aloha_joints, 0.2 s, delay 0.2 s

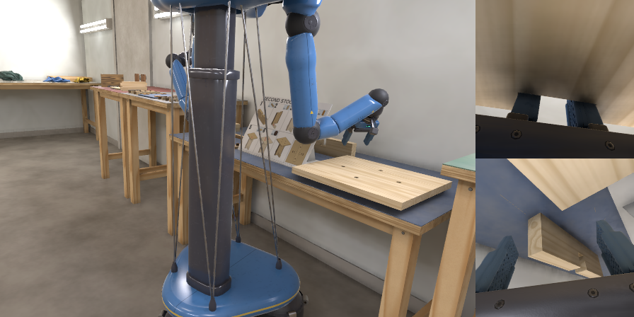R joints 35 2 116 33 -112 -69, 441 -329 809, 34 38 -86, -75 66 0, 94. L joints 75 3 140 97 -80 -37, 366 429 1158, 94 -25 21, 26 97 -1, 31. Torso joints 578. Base. Camera -1008 -762 1089, 78 57 -26, 60 -80 4
[1.302, 0.053, 2.442, 1.694, -1.394, -0.653, 0.33, 0.614, 0.041, 2.031, 0.580, -1.946, -1.212, 1.00, 0.578, 0.000, 0.000, 0.000]

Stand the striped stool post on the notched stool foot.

[1.295, 0.067, 2.458, 1.681, -1.391, -0.628, 0.48, 0.620, 0.040, 2.027, 0.582, -1.944, -1.218, 1.00, 0.579, 0.000, 0.000, 0.000]
